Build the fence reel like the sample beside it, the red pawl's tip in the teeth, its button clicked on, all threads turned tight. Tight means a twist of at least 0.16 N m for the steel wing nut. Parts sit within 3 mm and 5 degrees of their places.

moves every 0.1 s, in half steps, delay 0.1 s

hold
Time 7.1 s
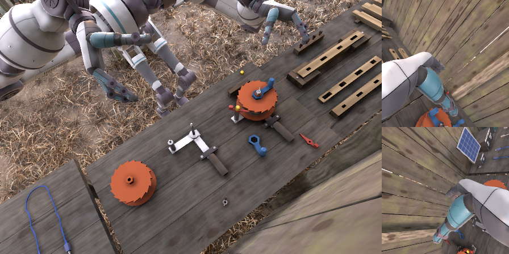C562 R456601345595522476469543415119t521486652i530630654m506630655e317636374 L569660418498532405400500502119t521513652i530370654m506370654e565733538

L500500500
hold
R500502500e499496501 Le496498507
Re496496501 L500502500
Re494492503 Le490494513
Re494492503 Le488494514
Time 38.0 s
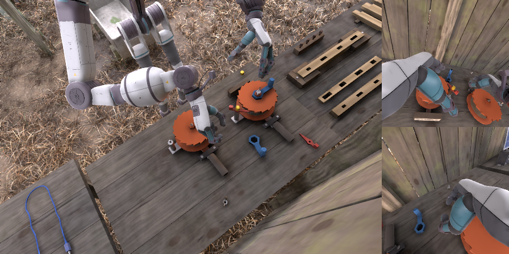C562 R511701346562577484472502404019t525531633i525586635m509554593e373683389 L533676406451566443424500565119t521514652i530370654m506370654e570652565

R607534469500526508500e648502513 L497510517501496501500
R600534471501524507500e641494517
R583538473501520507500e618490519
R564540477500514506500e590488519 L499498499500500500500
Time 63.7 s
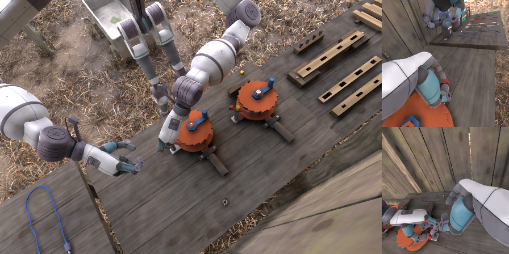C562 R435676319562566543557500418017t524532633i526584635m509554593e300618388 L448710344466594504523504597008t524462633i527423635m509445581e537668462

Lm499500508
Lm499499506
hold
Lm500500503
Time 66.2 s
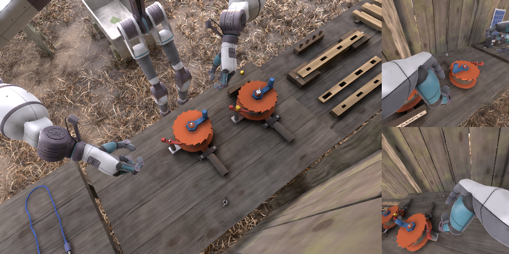C562 R435676319562565543557500418017t524532633i526584635m509554593e300618388 L503693401450582473464508593014t524466633i526418636m508446593e568664542

L572516581498478510500e508444618
L571516582498480510500
L572516581497480508500
L572522581497480508500
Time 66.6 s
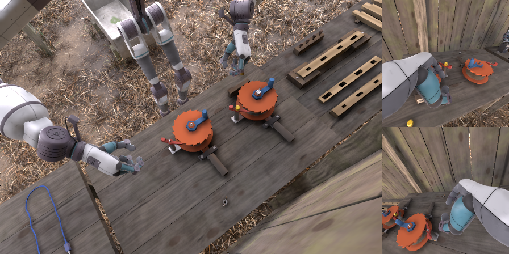C562 R435676319562565543557500418017t524532633i526584635m509554593e300618388 L519696419449578464449506586014t524466633i526418636m508446593e569652568

L569528578500480508500e497426586
L560536568500480508500e496436565
L551542559498480507500e488458554
L546550553498482507500
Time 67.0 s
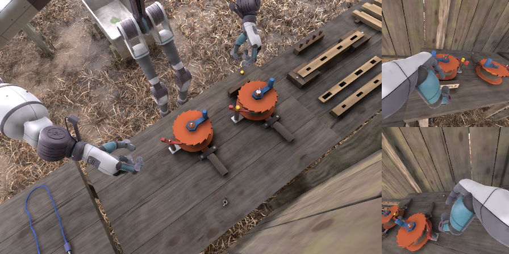C562 R435676319562565543557500418017t524532633i526584635m509554593e300618388 L533702435451575455436504577014t524466633i526418636m508446593e568637587

L542562549498482507500
L536568543498482507500
L524570530498484507500
L512564513499488504500
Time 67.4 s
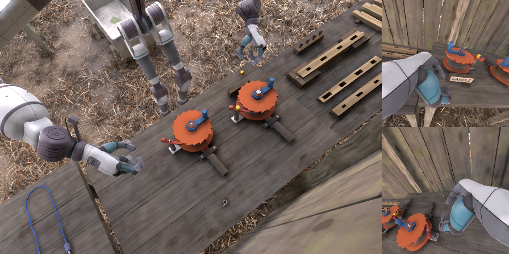C562 R435676319562566543557500418017t524532633i526584635m509554593e300618388 L541715445453571448426501568014t524466633i526418636m508446593e562637597

L501550499
L494534491
L493516493
hold
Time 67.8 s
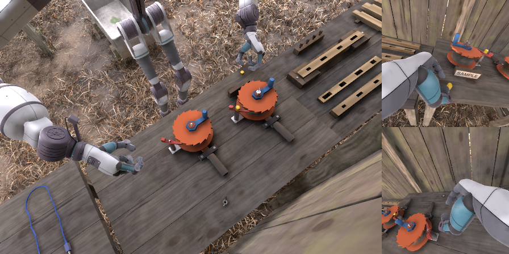C562 R435676319562566543557500418017t524532633i526584635m509554593e300618388 L541725444454570446424500565014t524466633i526418636m508446593e555647598

L500500500
hold
L497504497
L492514489501500501500
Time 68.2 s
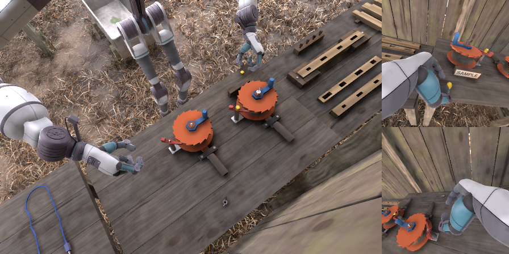C562 R435676319562566543557500418017t524532633i526584635m509554593e300618388 L541725444454570446424500565014t524466633i526418636m508446593e555648598

L485522481
L482524478503500500500
L485520481
hold
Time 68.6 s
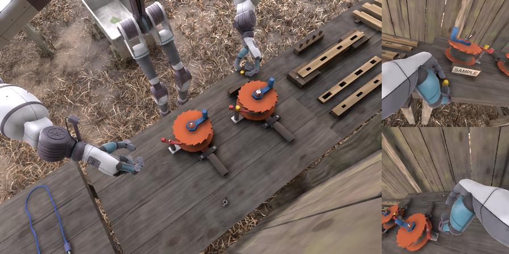C562 R435676319562566543557500418017t524532633i526584635m509554593e300618388 L538730441454571447424499565014t524466633i526418636m508446593e553654595

L499502499
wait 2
Lt500498501i500503500
Lt500496501i501505500
Lt500496500i501505500
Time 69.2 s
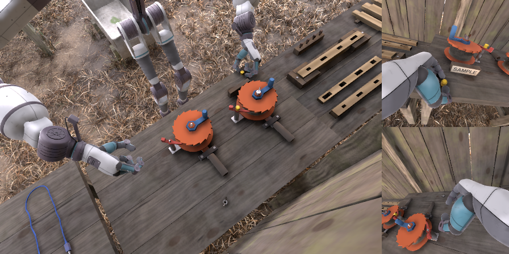C562 R435676319562566543557500418017t524532633i526584635m509554593e300618388 L537730440454571447424499565014t524466633i526418635m508446593e553656594

Li501505500
Lt499498500i500505500
Lt499498500i500505500
Lt499498500i500505500
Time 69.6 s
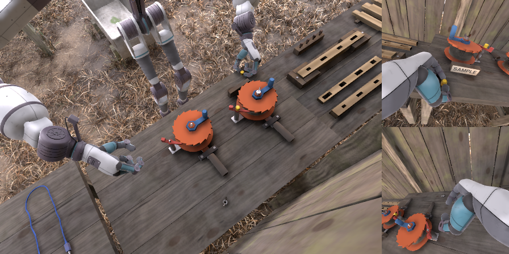C562 R435676319562566543557500418017t524532633i526584635m509554593e300618388 L537731440454571447424499565007t525462633i527424636m508446593e553656594

Lt499501499i500501499
Lt500499499i501502498m500500498
Lt500497499i501503498m500501496
Lt500498499i501502499
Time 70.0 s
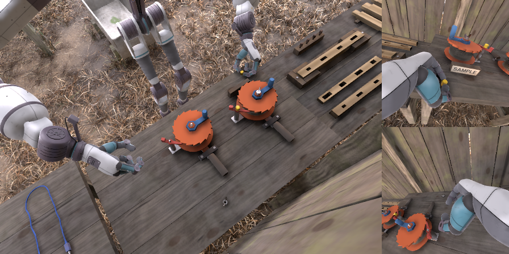C562 R435676319562566543557500418017t524532633i526584635m509554593e300618388 L537731440454571447424499565006t525462633i527427635m508446593e553656594

Lt500497499i500503499m500500496
Lm500500496
Lm500500496
Li500502500m500500496
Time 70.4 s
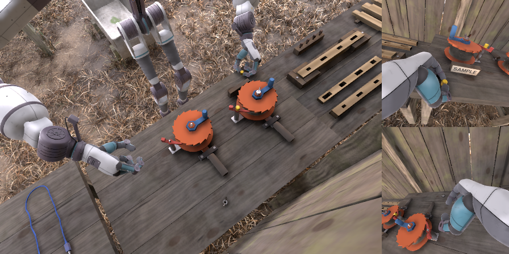C562 R435676319562566543557500418017t524532633i526584635m509554593e300618388 L537731440454571447424499565005t525462633i527427635m508446587e553656594

L501498501m500499498
L506488506
L508476509t500498500m500499501e514472506
L507470507e517468506
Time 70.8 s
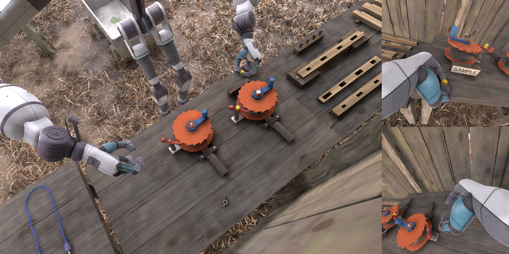C562 R435676319562566543557500418017t524532633i526584635m509554593e300618388 L538730440454571447424499565005t525462633i527427636m508446584e553654594

L504468504e515470505
L501466501500504500500
L497458497500508500500
L492446489500512500500
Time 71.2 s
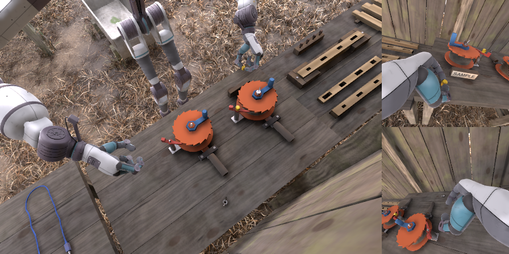C562 R435676319562566543557500418017t524532633i526584635m509554593e300618388 L539723442453571447424499565005t525462633i527427636m508445585e557647595

L483432477500516500500
L474420467501520501500e542456468
L467416457501524501500e530480465
L456420445500526500500t500497499e519514454
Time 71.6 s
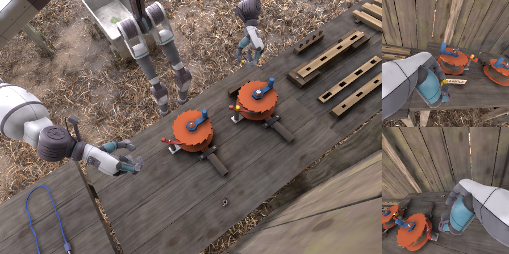C562 R435676319562566543557500418017t524532633i526584635m509554593e300618388 L535708437448571453432499574005t525462633i527427636m508445585e566637590

L445428434500528500500i500503499m500500499e512544441
L436450425501528501500t500496499m500500498e508564422
L432466418500526503500i501504498m500500497e506570405
L429482415499526501500m500500497
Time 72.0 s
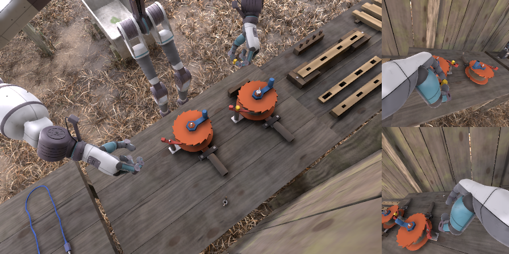C562 R435676319562566543557500418017t524532633i526584635m509554593e300618388 L523694424439571465449498586005t525461633i527427636m508445584e569645577

L427490415500526500500m500499497
L427490415500524500500m500499497
L427490415500522500500
L427492415500524500500
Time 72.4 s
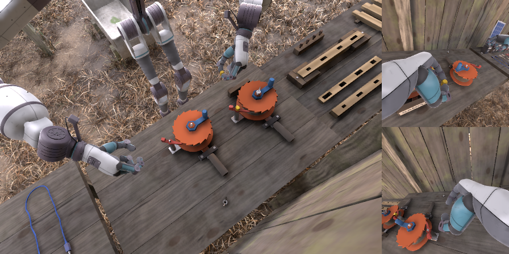C562 R435676319562566543557500418017t524532633i526584635m509554593e300618388 L507690406433571478466498594005t524461633i527427636m508444580e569660553

L428492414500524500500
L427492412500524500500e481524374
L425492414500522500500
L427490415500522500500
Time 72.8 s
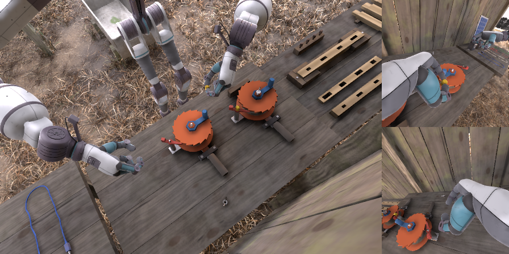C562 R435676319562566543557500418017t524532633i526584635m509554593e300618388 L491689387430571491485497599005t524461633i527427636m509444579e565669525

L425492417500524500500
L427492415499522499500
L427496415499522499500
L427506415500522500500
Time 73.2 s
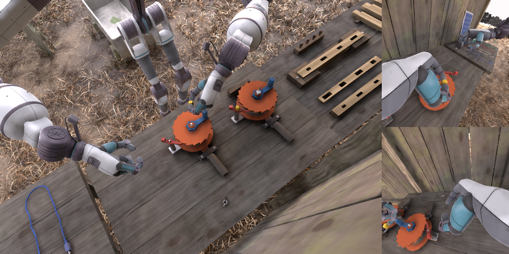C562 R435676319562566543557500418017t524532633i526584635m509554593e300618388 L475687369430571504503497600005t524461633i527427636m509444579e557671497

L428520417500522500500e441492390
L435538424500524500500
L445550434499522499500
L454558450499518499500t501496498e446496435
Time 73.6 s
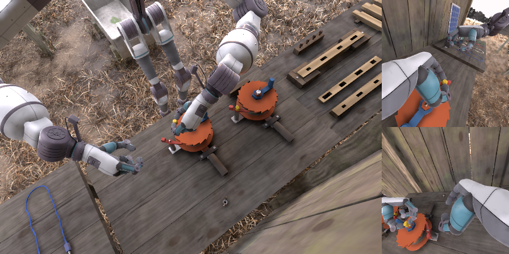C562 R435676319562566543557500418017t524532633i526584635m509554593e300618388 L460691351431571518522497598005t524461633i527427636m509444579e544669473

L470554466499514499500e461494454
L486546480e472502477
L494536491e483508494
L499518499500500500500t501497499
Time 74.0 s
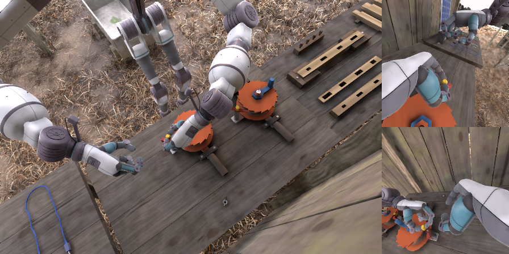C562 R435677319562566543557500418017t524532633i526584635m509554593e300618388 L452703343434571525533497594005t525461633i527427636m509444579e534669461

Lt501498500i500502499m500500501
L501502501t500499500m500501503
Lm500501504
L500500500t500498499m500501504
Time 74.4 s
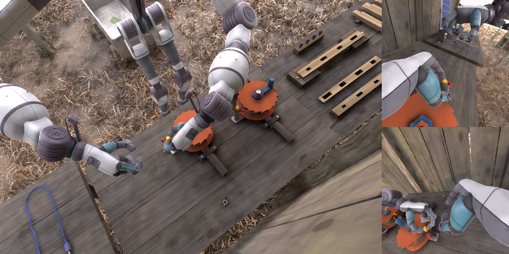C562 R435676319562566543557500418017t524532633i526584635m509554593e300618388 L452705343434571525533497594005t525461633i527427636m508444580e533670461

hold
hold
hold
L501500499497500500500
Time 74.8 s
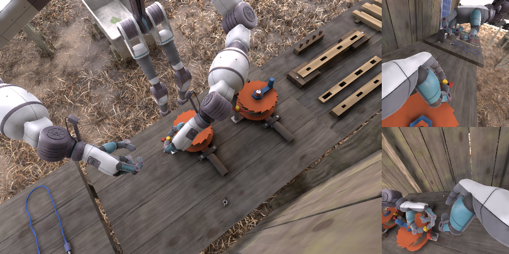C562 R435676319562566543557500418017t524532633i526584635m509554593e300618388 L452705343434571525533497594005t525462633i527427636m508446584e533670461

L501502499496500501500
L501504499
L500504500
L499504499
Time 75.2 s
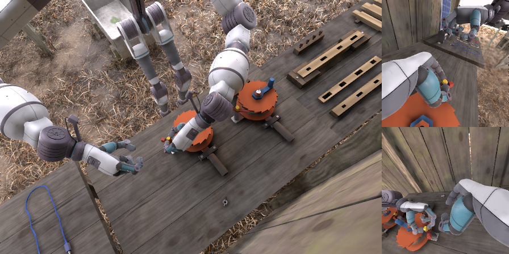C562 R435676319562566543557500418017t524532633i526584635m509554593e300618388 L452706343434571524533499595005t525462633i527427636m508446584e533670462

L500506500
L500506500
L500506500
hold
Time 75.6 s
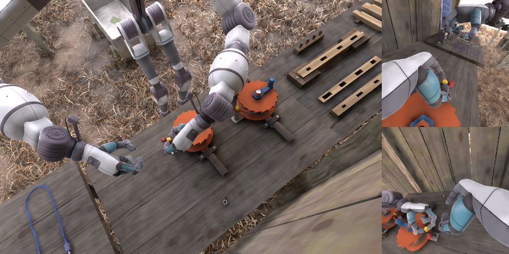C562 R435676319562566543557500418017t524532633i526584635m509554593e300618388 L452707343434571524533499595005t525462633i527427636m508446584e532671462

hold
hold
L500504500497500500500t500499500i500501500
L500506500t499500500i500501500
L500506500t500501500i500499500
